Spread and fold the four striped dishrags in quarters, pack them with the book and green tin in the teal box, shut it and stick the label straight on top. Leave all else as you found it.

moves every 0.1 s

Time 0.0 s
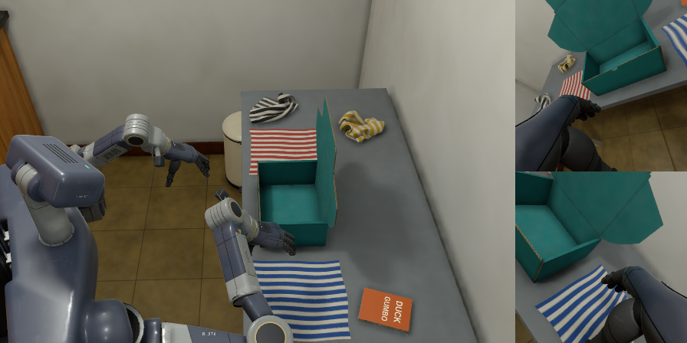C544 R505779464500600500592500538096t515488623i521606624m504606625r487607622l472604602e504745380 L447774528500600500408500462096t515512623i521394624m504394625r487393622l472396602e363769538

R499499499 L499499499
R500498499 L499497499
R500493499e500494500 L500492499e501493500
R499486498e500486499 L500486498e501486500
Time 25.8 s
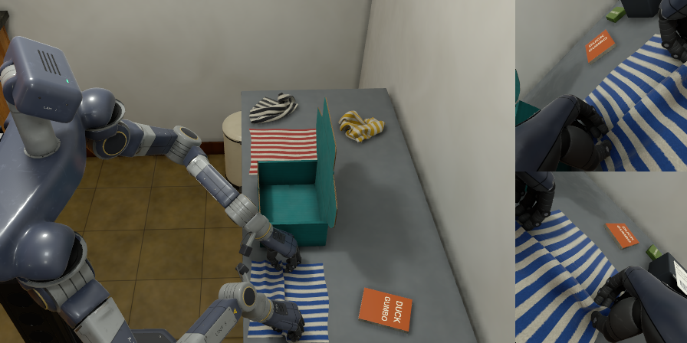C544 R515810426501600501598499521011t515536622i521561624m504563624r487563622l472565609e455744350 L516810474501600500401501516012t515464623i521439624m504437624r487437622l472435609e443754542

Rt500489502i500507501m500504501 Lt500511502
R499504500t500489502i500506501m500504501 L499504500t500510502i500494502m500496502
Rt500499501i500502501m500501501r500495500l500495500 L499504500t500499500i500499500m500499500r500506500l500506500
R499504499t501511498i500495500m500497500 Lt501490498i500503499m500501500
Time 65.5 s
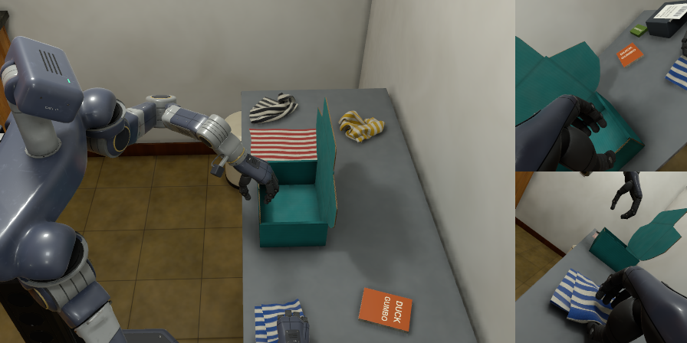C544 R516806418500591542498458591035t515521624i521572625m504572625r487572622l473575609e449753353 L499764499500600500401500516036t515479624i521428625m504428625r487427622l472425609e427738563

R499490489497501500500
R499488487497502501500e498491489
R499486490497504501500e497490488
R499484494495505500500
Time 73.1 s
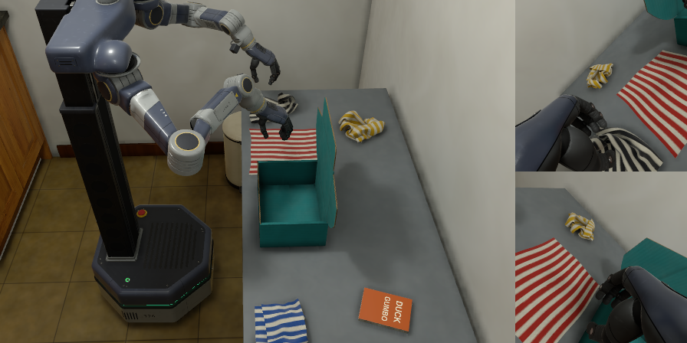C544 R512772577500600499597500523035t515521624i521572625m504572625r487572622l473575609e453722499 L505769649499600500401499516035t515478624i521428625m504428625r487427622l472425609e437740717

R506510503500502500500 L513513481500499499500t500499500l500501500
R506511503500502500500 L512514482t500501500m500501500
R506511503500502499500 L512515484500499500500t500501500e515503488
R506512503501502499500 L512515485e514502488
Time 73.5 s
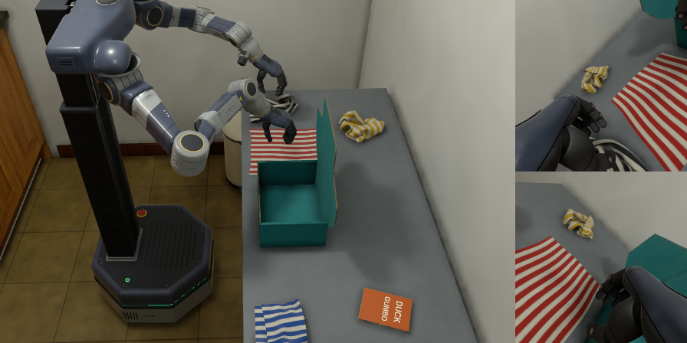C544 R516777579500600500598500520035t515521624i521572625m504572625r487572622l473575609e455725502 L511776641499600500401499515035t515478624i521428625m504428625r487427622l472426609e444742711

R505513502t500501500l500499500 L511515485500499499500e512505487
R505514501500501500500 L510517486t500499500e510506487
R505514501 L510517487500499500500
R506515500500501500500 L510518488
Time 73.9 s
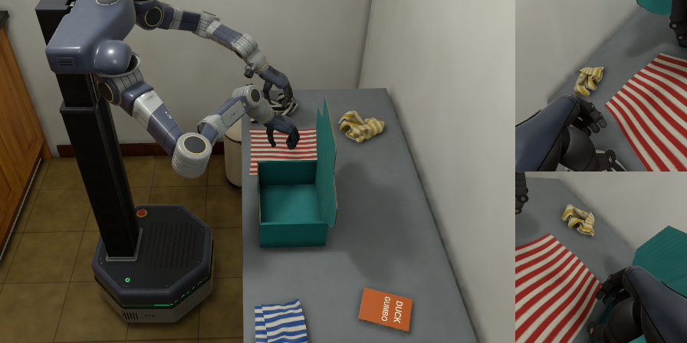C544 R519783579500600500598500518034t515522624i521572625m504572625r487572622l473574609e456729504 L516784635499600500401499513035t515478624i521428625m504429625r487427622l472426609e449744706

R506519499e501507505 L510520488500499499500
R506521499500501499500e501507505 L510521488
R505522498 L509522489
R504524498500501500500 L507523491500499500500
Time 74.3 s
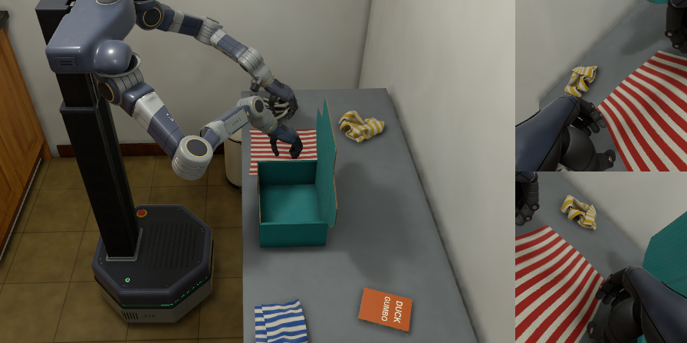C544 R522794578500600500599500517034t515522624i521572625m504572625r487572622l473574609e455733505 L521794629500600500401500513035t515478624i521428625m504429625r487427622l472426609e452747700

R503524499 L505523493
R501524500 L503523496e499507493
R500523500 L501522498499500499500e498506496
R499519500 L499520499
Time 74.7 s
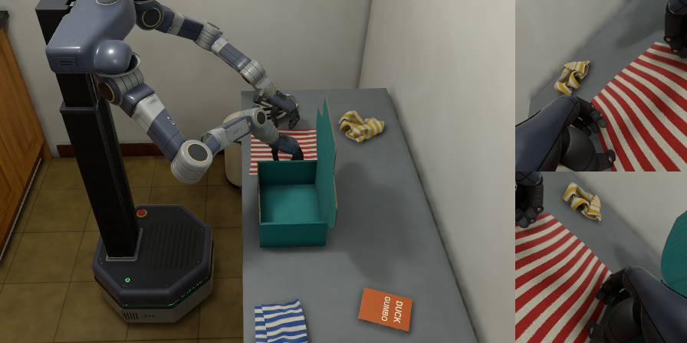C544 R522804578500600500599500516034t515522624i521572625m504572625r487572622l472574609e454738508 L522804628500600500401500512035t515478624i521428625m504429625r487427622l472426609e451751697

R499516500 L499516500
R499512500e500504503 L499512500
R499508500e501501502 L499509500
R499504500
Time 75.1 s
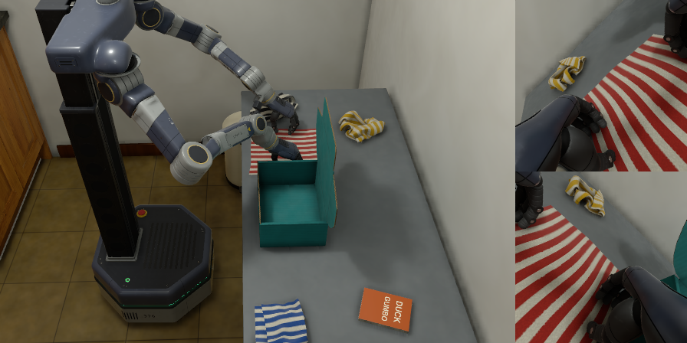C544 R522809578500600500599500516034t515522624i521572625m504572625r487572622l472574609e454741509 L522809628500600500401500512035t515478624i521428625m504429625r487427622l472426609e450753696

R499501500 L499500500
hold
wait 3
R499500500 L499501500
R499501500 L499502500
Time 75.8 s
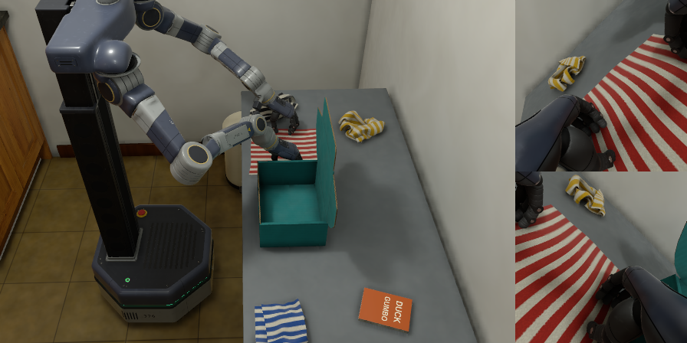C544 R523809578500600500599500516034t515522624i521572625m504572625r487572622l473574609e454741509 L522810627500600500401500512035t515478624i521428625m504429625r487427622l472426609e450753695

R499502500 L499503500
R499502500 L499504501
hold
Rt500502500i500497500m500497500r500497500l500497500 Lt500497500i500503500m500502500r500503500l500503500
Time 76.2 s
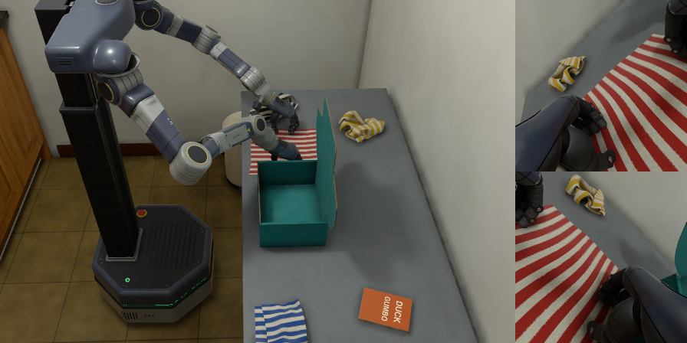C544 R522810578500600500599500516034t515523624i521572625m504572625r487572622l472574609e454741509 L522810627500600499401500512035t515478624i521428625m504429625r487427622l472426609e450753695

R499503500t501512497i500495499r500495500l500495500 Lt501488498i500506499r500506500l500505500
Rt502525493i500488497m500494498 Lt502474493i499513497m500506499l500505500
Rt503532489i499485496m500492498r500496500l500496500 L498503500t504467487i499517495m500509497r500505500l500504500
Rt503525490i499486496m500492498r500497500l500497500 Lt503475489i499515496m500509498r500504500l500504500
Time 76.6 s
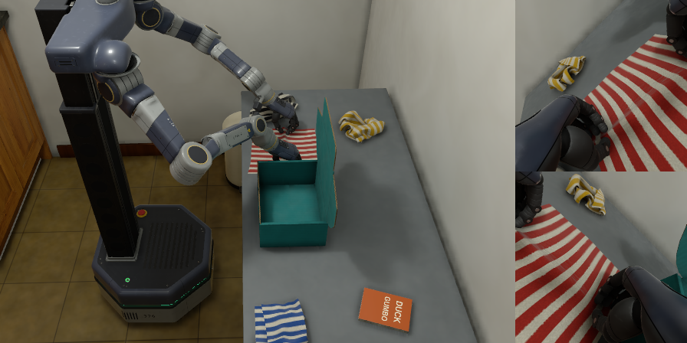C544 R523810578500600500599500516002t517545618i521560622m504565623r487567622l472569610e454741509 L523810627500600500401500512003t517455618i520440623m504435623r487434622l472431609e450754695

Rt502513495i500491498m500493499r500496500l500496500 L498502501t501489495m500506499r500504500l500505500
R499499500t498478508i501507503m499504503r500501500l500501500 L499499500500500500500t501494498i500508498m500503500r500504500
Rt498477508i501508503 Lt501493498i500509498m500503500r500504500l500504500
Ri500509503m500505502r500502500 Lt501491497i500510497m500504499r500504500l500503500
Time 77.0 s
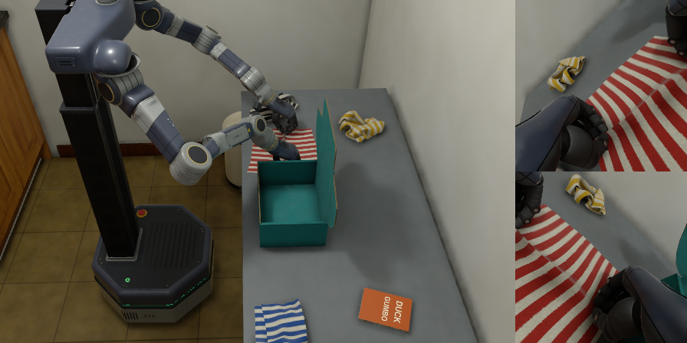C544 R523810578500600500599500516011t515536623i521562624m504563624r487566622l472568610e454741509 L523810627501600500401501512000t517454618i521439624m504439623r487439622l472437609e450754695

Ri500508502m500503501 Li500511497m500504499l500503500
Rt500494501i500507502m500503501 Lt501490496m500505499r500502500l501503500
Rt500497501i500504501m500501501r500498500l500499500 Li499512496r500502500
R499502500t501503500i500499500r500494500l500494500 L499501500t500493497i499510497m500503499r500501500l500501500
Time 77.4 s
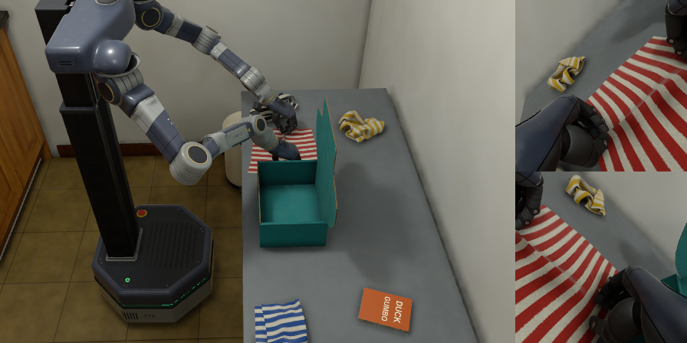C544 R523810578500600500599500516020t515530624i521565625m504566625r487566622l472568610e454741509 L523810627501600499401501512000t517454619i521439624m504441624r487442622l473440609e450754695

R499503500t501513497i500493498m500497499 L499503500t499502501i500505499m500500501r500498500l500497500
Rt502522492i500488496m500494498r500496500l500495500 L499503501t498512504i500500501m500497501r500495500l500495500
R499503500t502520492i500489496m500494498r500498500 Lt498515505i500498501m500496501r500495500l500495500
R499503500t501510496i500494498r500498500l500498500 Lt498514504i500496501
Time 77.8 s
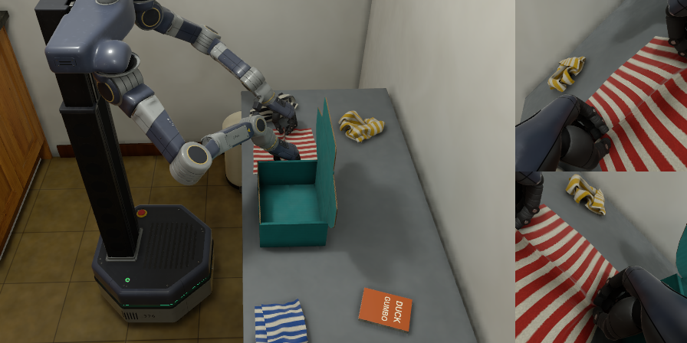C544 R523810578500600500599500516001t516544620i521559624m504561623r487560622l472562610e454741509 L523810627501600499401501512008t515463623i521441625m504440624r487438622l473436609e449754695

Rt500504499i499496499m500499500 L498504501t499506502m500496501
R499503500t500501500i499497500m500501501 Lt500504501i500496501
Rt500499501i500498500r500499500l500499500 Li500496501m500497501
Rt500497502i500499500m500501501r500498500l500498500 Lt500505501m500498502
R499504499t499496502 Li501496501
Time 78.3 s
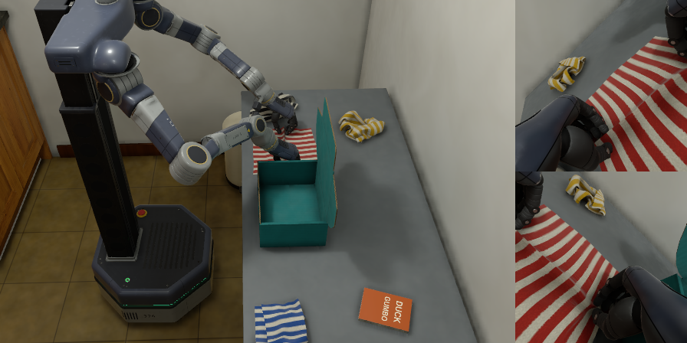C544 R523810578501600500599499516003t516541622i521558624m504560624r487557622l472559610e454741509 L523810627501600499401501512015t515468624i521438625m504438625r487437622l472435609e449754695

Rt499496502i500501501 Lt500505501
Rt499496501m500502501 L499504500r500501500l500501500
Rt499495501 Lt500497500i500501500m499500500r500506500l500506500
Rt499494501i500502501r500502500l500502500 L499503500t501490497i499505498m500502499
Rt499493502i500503501m500501501r500504500l500504500 Lt502484495i499508498m500504499
Rt500495502r500503500
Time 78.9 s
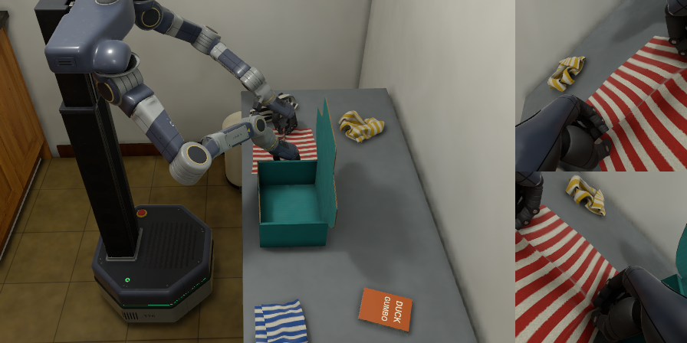C544 R523810578501600500599499516006t515538623i521558624m504560624r487559622l472561610e454742509 L523810627501600500401501512004t516460622i521442624m504441624r487443622l472441609e450754695

Rt500499501i500502501r500498500l500498500 L498503500t502485494i500508497m500504499
Rt500505499i500498500m500500501r500496500 Lt501486494i500508497m500504499r500501500l500501500
Rt501510497i500495499m500498500l501496500 Lt501488495m500503499
R499504500t501508498r500498500 L499503500t501491497i500507499r500501500l500501500
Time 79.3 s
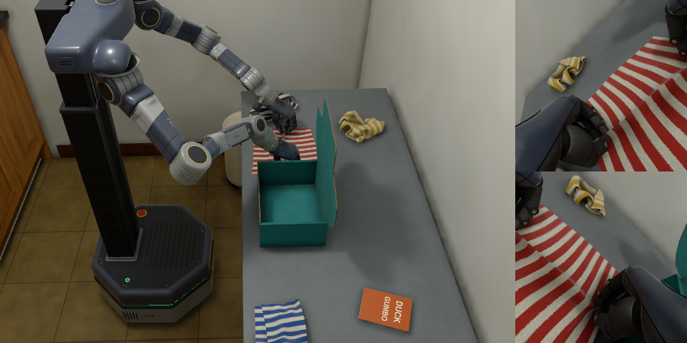C544 R523810578501600500599499516002t516541622i521557625m504559624r487557622l472559610e454741509 L523810627501600499401501512000t516457621i521442624m504443624r487444622l472442609e449754695

Rt501509497i500494498m500497499r500498500l500498500 Lt501488495i499509497m500503499r500501500l500501500
Rt500508497 L499504500r500502500l500501500
Rt501513495i500491497m500496499 Lt502483493i499511496m500505499l500502500
R498504500m500497499l500499500
Rt502522489i499486495m500495498r500499500 L498503501t504474486i500516493m501508497
Rt502523488i499485494m500495498 Lt504473485i500517493r500501500
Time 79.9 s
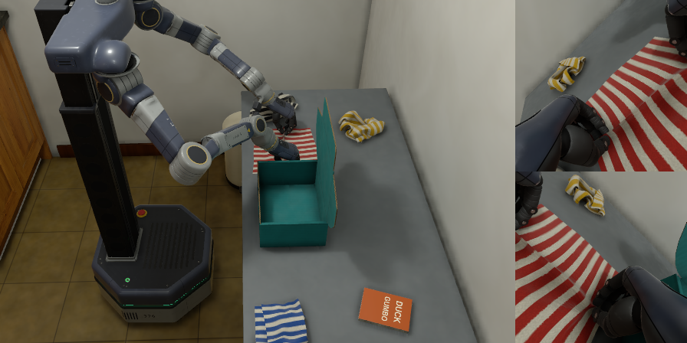C544 R523810578501600500599499516000t516543622i521557625m504556623r487554622l472556610e454741509 L523810627501600499401501512000t516456622i521443624m504444624r487446622l472444609e449754695

Rt503529483i498481492m501494497l500499500 Lt504471483i499519492m501509496l500501500
Rt504531482i498480491m501494497r500499500
L499504500t503471483i497520492r500501500
Rt505531482i500479491m500494498 Lt503470483m500509496
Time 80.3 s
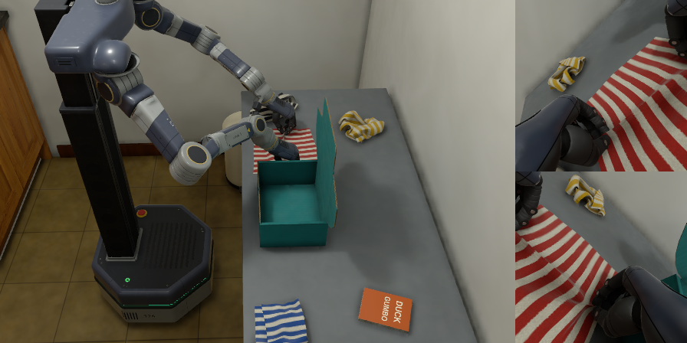C544 R523810578501600500599499516000t516546621i525556625m505555623r487553622l472555610e454741509 L522810627501600499401501512000t516456621i520442625m505444624r487447622l472445609e449754695

Rr500499500l500499500 Li500521491
Ri492483492m500493497 Lm500509496r500501500l500501500
Ri491484493r500499500l501499500
Ri493481492
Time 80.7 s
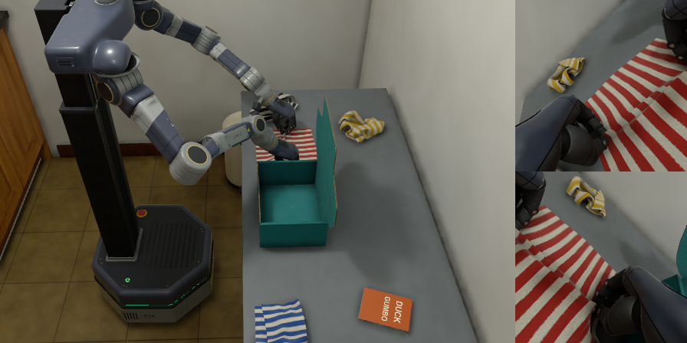C544 R522810579501600501599499517000t514549620i523557625m504553623r487552622l472554610e454742509 L522810627501600499401501512000t515456621i516442625m504444624r487448622l472446609e449754695

Ri497479491l500499500 Li503522491
Rr500499500
R499505498m500494498 Lm500510496
Rt506526484i498478490 Lt502470482r500501500l501501500
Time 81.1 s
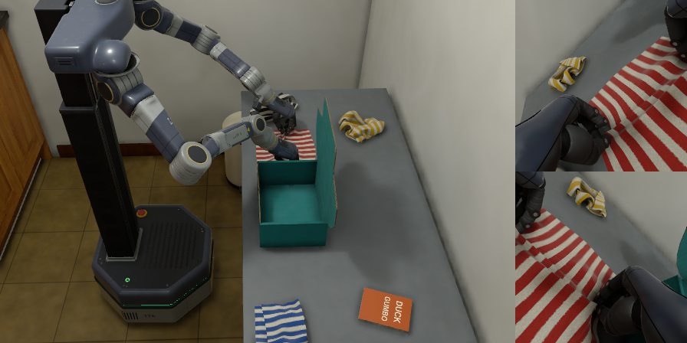C544 R522810579501600501599499517000t513549620i520558626m504552622r487551622l472553610e454742509 L523810627501600499401501512000t519455621i525443625m504445624r487448622l472446609e449754695

Rm501495498l500499500
Ri499477489
Rt506527484r500499500 Ll500501500
Ri497477490 Lm502509495
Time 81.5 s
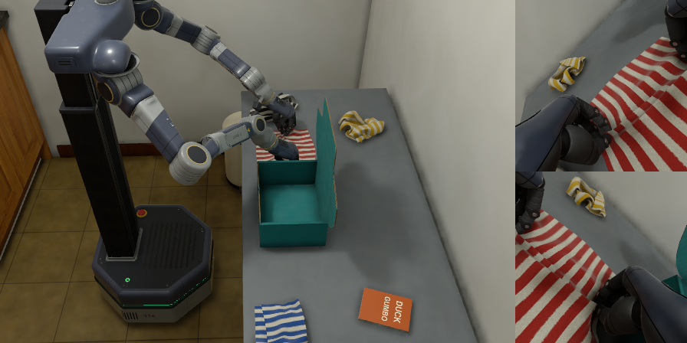C544 R522810579501600501599499517000t514550620i521558626m504551623r487551622l472553610e454742509 L523810627501600499401501512000t519455621i526443625m503446624r487449622l473447609e449754695

Lr500501500
hold
Rm501494497
R500505497 L499504500
R500502497 L499501500
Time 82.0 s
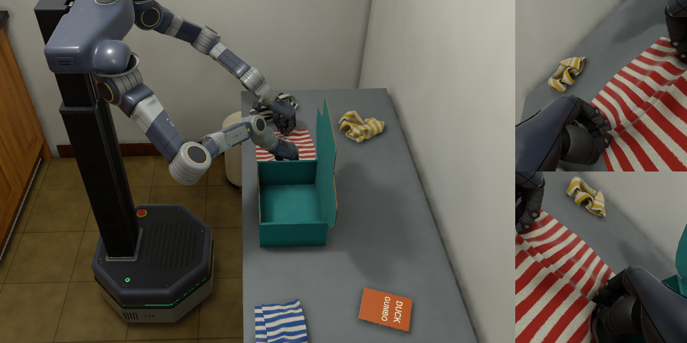C544 R522810579501600501599499517000t514550620i522558626m505551623r487550622l472553610e454742509 L523810627501600499401501512000t519455621i526443625m505446624r487450622l473448609e449754695

R499498498m500494497 L499497500
R499493498i497476489 L499492501
R499487498 L498487501
R498482499 L497482501
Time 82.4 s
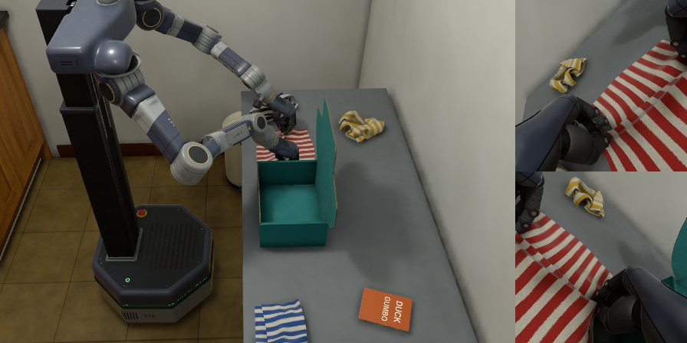C544 R523807578500600500599500516000t515550620i523558626m504551623r487550622l472553610e454740508 L522807627500600499401500512000t519454621i526443626m505446624r487450622l473448609e450753696

R498480500 L498480501
R499479499e504488496 L498479500
R498478499e504487496 L497478500
R495477499e502489495 L494477500
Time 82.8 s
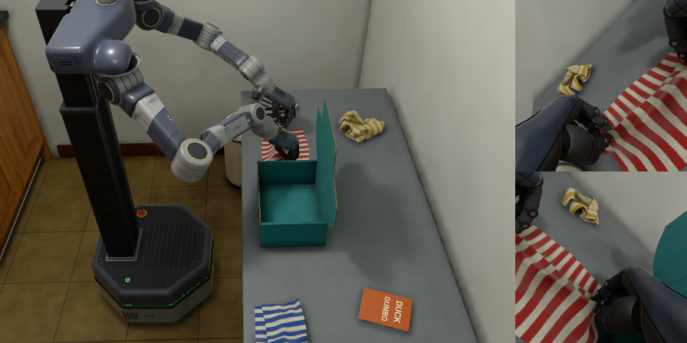C544 R522798578500600500599500517000t515550620i523558626m504551623r487550622l472553610e455736506 L522798627500600499401500512000t519454621i526443626m505446624r487450622l473448609e451750697

R492477499e501490495 L491477500e504491505
R489477500e500490494 L489477500e504491505
R487478500e499491494 L488478500e502493504
R486480499e498492494 L487480500e501495504
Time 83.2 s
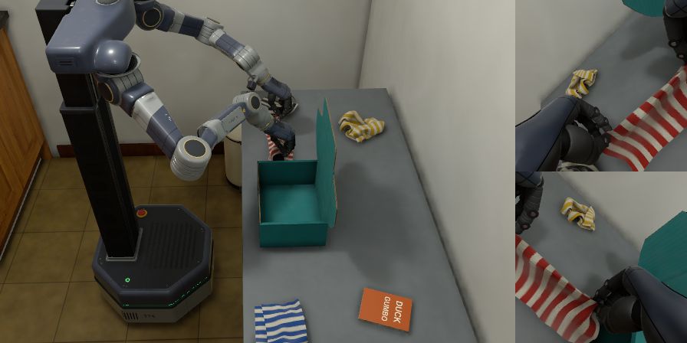C544 R518788578500600500599500516000t515550620i523558626m504551623r487550622l472553610e454731504 L517788627500600499401501512000t519454621i526443626m505446624r487450622l473448609e452747699

R485482499e498492494 L486482500e501495504
R484483500 L484483500
R483484500 L482484499
R481485499 L481485499
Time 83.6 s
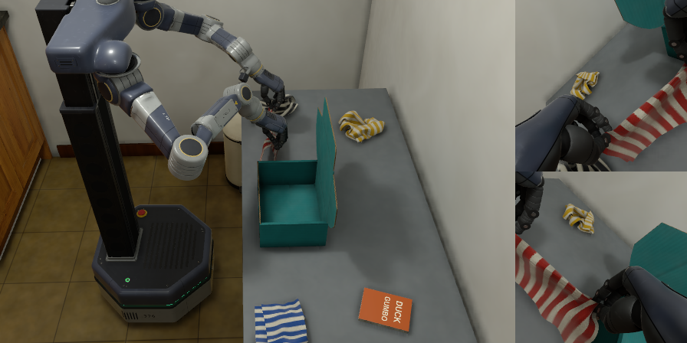C544 R511780578500600500599500516000t515550620i523558626m504551623r487550622l472553610e453728501 L511780627501600499401501512000t519454621i526443626m505446624r487450622l473448609e452746701

R479486499 L479486499
R477488499 L477488500
R477491499e495496494 L477491500e497499504
R477495500e495497495 L477495499e497500503
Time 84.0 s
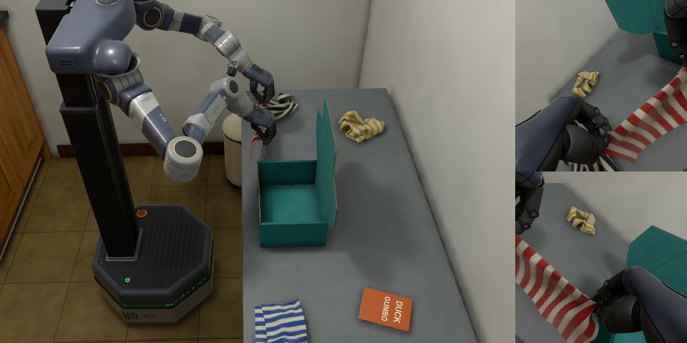C544 R502775578500600500599500516000t515550620i523558626m504551623r487550622l472553610e450727498 L501775626501600499401501512000t519454621i526443626m505446624r487450622l473448609e451745702

R477499499e494501496 L477498499e496502502
R477501499e494503497 L477501499
R478501499e494503496 L478502499
R479503500e494504497 L479503500
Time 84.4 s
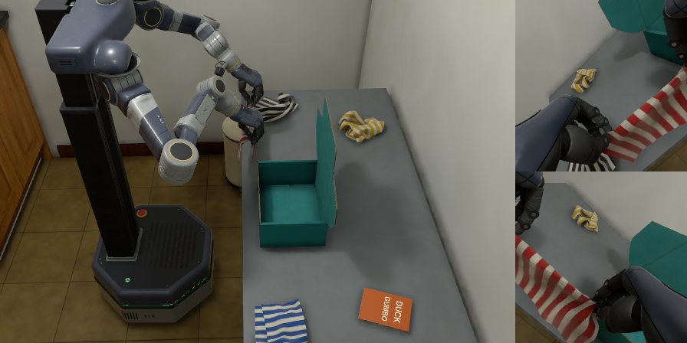C544 R492775578500600500599500516000t515550620i523558626m504551623r487550622l472553610e448728496 L492775626501600499401501512000t519454621i526443626m505446624r487450622l473448609e449747703

R481504500e495504498 L480504500
R483504500 L483504500
R486504499 L486504499
R489504499 L490504500t502471483
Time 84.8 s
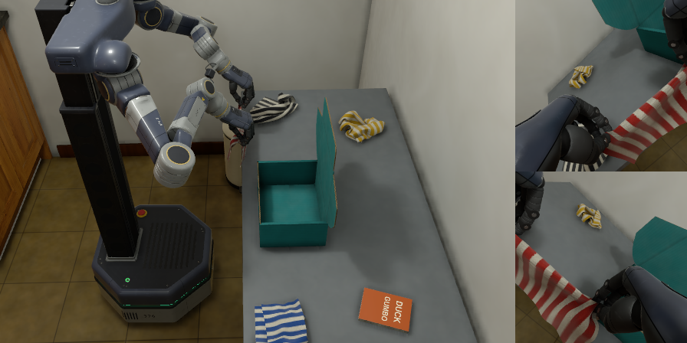C544 R485777578500600500599500516000t515550620i523558626m504551623r487550622l472553610e445730495 L484777626501600499401501512000t519454621i526443626m505446624r487450622l473448609e446749704

R493503500 L493503500
R496501500 L496501500
Lt502471483i493522490
hold
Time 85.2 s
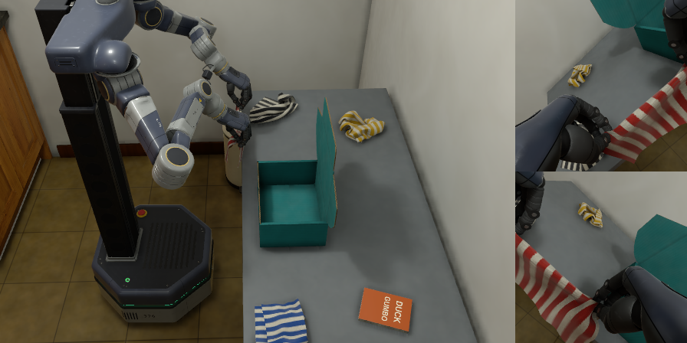C544 R483778578500600500599500516000t515550620i523558626m504551623r487550622l472553610e444731495 L483777626500600499401501512000t519454621i526442626m505446624r487450622l473448609e445750704

Lm500510496
hold
Lt502470482
Li493523490l500501500
Lr500501500
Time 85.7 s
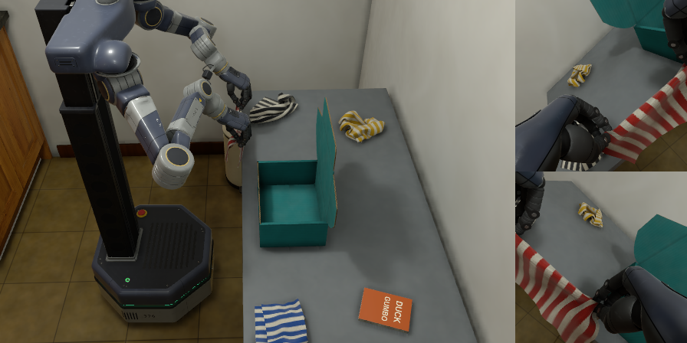C544 R483778578500600500599500516000t515550620i523558626m504551623r487550622l472553610e444731495 L483777626500600499401500512000t519454622i526442626m505446625r487450622l472448609e445750704

Lm500510495
hold
hold
R497502500 L497502501
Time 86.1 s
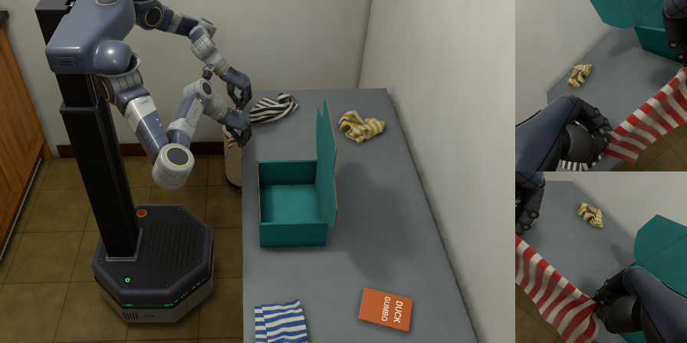C544 R483778578500600500599500516000t515550620i523558626m504551623r487550622l472553610e444731495 L483777626500600499401500512000t519454622i526442626m505446625r487451622l472449609e445750704

R495504501 L494504500
R494506501 L493507500
R494508501 L493508500
R495510501 L493510499
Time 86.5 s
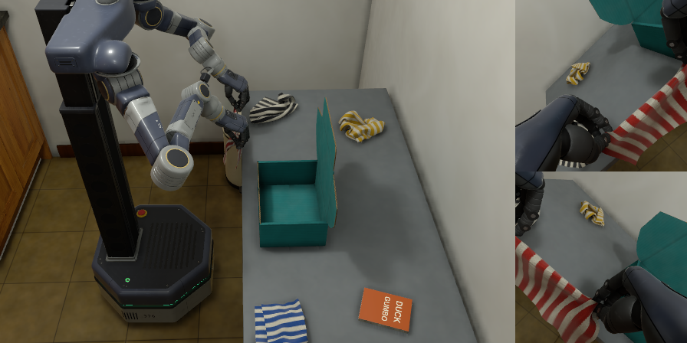C544 R481780578500600500599500516000t515550620i523558626m504551623r487550622l472553610e444732495 L480780626500600500401500512000t518454622i526443626m505446625r487451622l472449609e443751704

R496511501 L494512499
R501512500 L500512500
R507512500l500499500 L507512501i493523489
R513511500e503499502 L513511501e501497502
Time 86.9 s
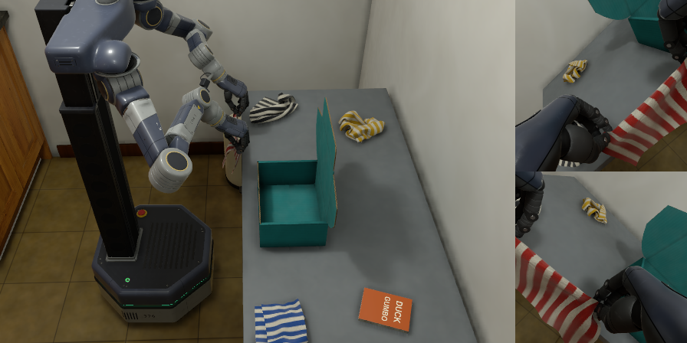C544 R482786578500600500599500516000t515551620i524558626m504551623r487550622l472552610e442735496 L481786625500600500401500512000t518453622i526442626m505446625r487451622l472449609e441753705

R518509501 L518509501
R520507501 L520507501i495524489
R519506500 L519506501m500510495
R518505500 L518505501
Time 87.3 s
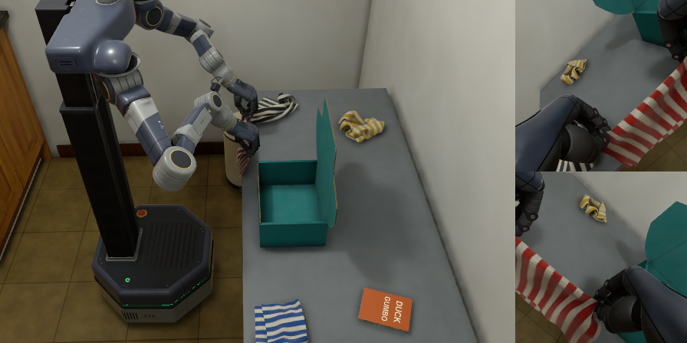C544 R491790578500600500599500516000t515551620i524558626m504551623r487550622l472552610e445735497 L489790626500600500401500512000t517453622i524442626m505446625r487451622l472449609e442752705

R518504501 L518504501
R518504501e507498504 L518504501
R518505501e508497504 L519504501
R519505500 L518505501
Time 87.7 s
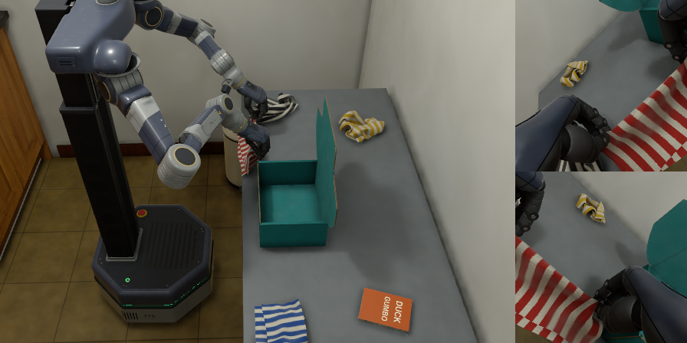C544 R499792579500600500599500516000t515551620i524558626m504551623r487550622l472552610e448734499 L498792626500600500401500512000t517453622i524442626m505446625r487451622l472449609e445751703

R518505500 L518506501e507496498
R517506500 L517507501e507495498
R517507500 L517507501
R517508501 L517507501
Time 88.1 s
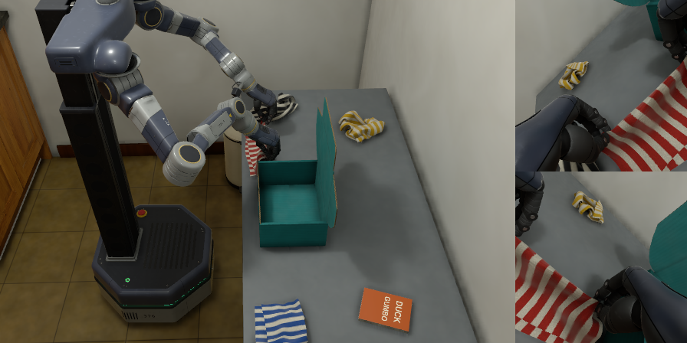C544 R507795579500600500599500517000t515551620i524558626m504551623r487550622l472552610e451734502 L506795626500600500401500512000t517453622i524442626m505446625r487451622l472449609e447750702

R517509500 L517508501
R517509500 L517509501
R516509500e507500507 L517509501
R516509501e508500508 L516509501
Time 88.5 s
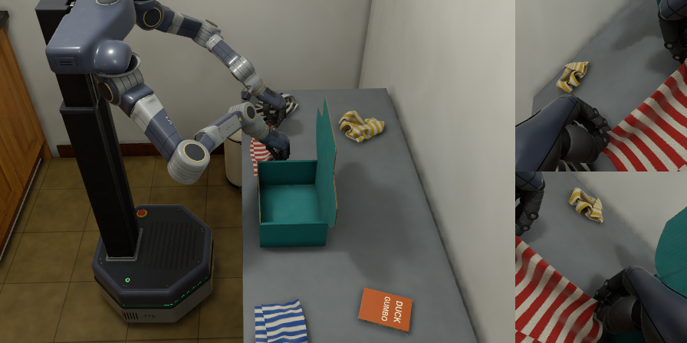C544 R515800579500600500599500517000t515551620i524558626m504551623r487550622l472552610e453735505 L514799626500600500401500512000t517453622i524442626m505446625r487451622l472449609e450750699

R516509501e507501508 L515510501
R514509500 L514509501
R513508500 L512508501
R510507501 L510507501
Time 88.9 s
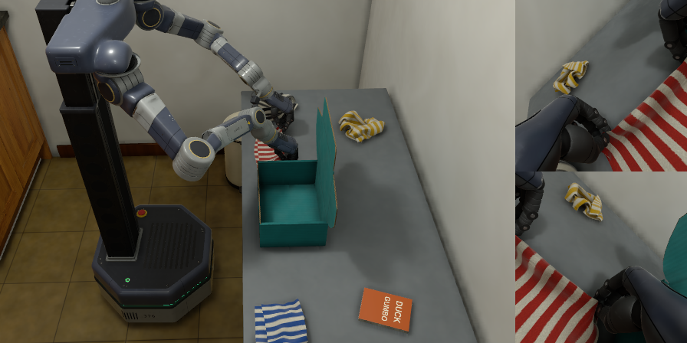C544 R522804579500600500599500516000t515551620i524558626m504551623r487550622l472552610e456736508 L521804626500600500401500512000t517453622i524442626m505446625r487451622l472449609e452750697

R508505500 L508506500
R506504500 L506505500
R504503500 L504503501
R502502500 L502501501
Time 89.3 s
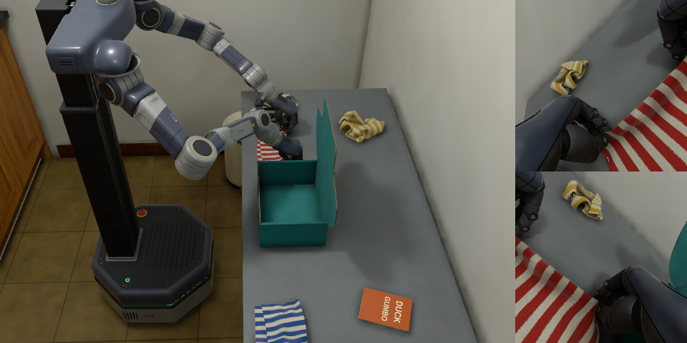C544 R526806579500600500599500517000t515551620i524558626m504551623r487550622l472552610e457737510 L524806626500600500401500512000t517453622i524442626m505446625r487451622l472449609e453750695

L500500500
hold
hold
R500499500 L501499500
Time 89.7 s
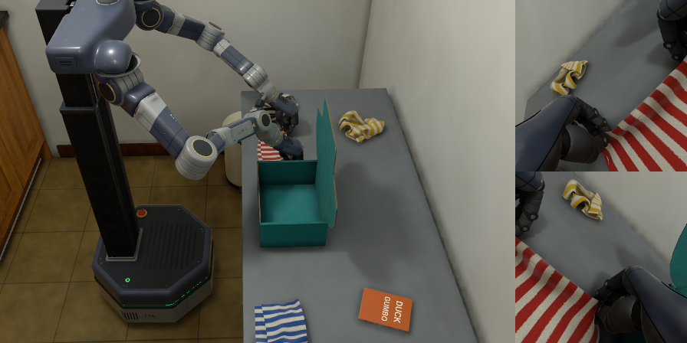C544 R526806579500600500599500516000t515551620i524558626m504551623r487550622l472552610e457737510 L525806626500600500401500512000t517453622i524442626m505446625r487451622l472449609e453750695

R502499500t504519489i496480491m501497498r500502500l500502500 L502499501t502476487i496520491m500508496r500498500l500499500e504496500
R504498500t502500499i497492496m500504500r500508500l500506500 L503499501t500496497i497508496m499499499r500492500l500494500
R504498500t501487504i499499499m500507502l500509500 L503499501t498509502i497501498m499496500l500494500
R503499500t501474505i500508499m500511502r500514500l500515500 L503498501t498521503i498491499m500487500r500483501l500488500
